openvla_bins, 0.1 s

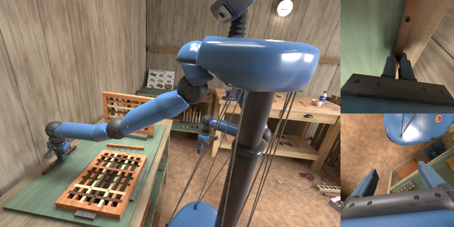R 228 251 1183, -6 92 38, -62 27 -74, 94. L -601 237 927, -26 74 62, -94 -34 1, 13. Base. Camera 1472, 6 -92 -38

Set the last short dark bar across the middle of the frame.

128 128 128 128 128 128 255 129 121 125 128 128 128 0 128 128 128
